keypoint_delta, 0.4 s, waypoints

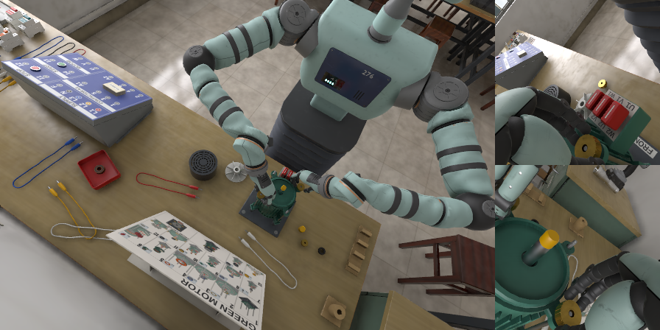R 148 686 242, -1 100 1, 56 1 -83, 24, tips 10 21 104, 20 57 105, 4 56 105. L 279 685 275, 1 100 -1, 76 -1 -65, 24, tips 14 -21 105, 20 -58 105, 5 -57 105. Base. Camera 1659, 13 89 44, 99 -15 0

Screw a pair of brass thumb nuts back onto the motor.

R498499500479501467526500531t501500500i500501500m501501500 L502501500513499539484499464t499501500i500500500m500499500 B500500500
